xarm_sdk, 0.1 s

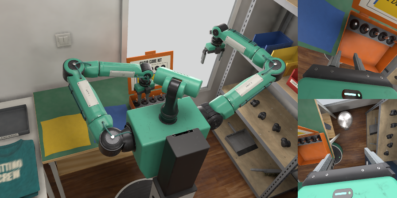R 477 -506 1160, 0 0 -100, 0 -100 0, 110. L 408 -41 1022, 0 -1 -100, 17 -98 1, 40. Base. Camera -584 423 2137, 63 -32 -71, -37 -93 9
right.set_servo_cartesian([476.8, -505.9, 1160.2, -179.9, 0.1, 0.0])
right.set_gripper_position(850)
left.set_servo_cartesian([408.4, -40.9, 1022.0, 179.5, 0.0, 10.0])
left.set_gripper_position(310)
base.move(0.0, 0.0, 0.0)

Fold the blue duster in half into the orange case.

right.set_servo_cartesian([477.1, -506.4, 1159.8, -179.8, 0.2, 0.0])
left.set_servo_cartesian([408.6, -41.3, 1021.6, 179.6, 0.0, 10.0])
base.move(-42.0, 34.4, -0.1)
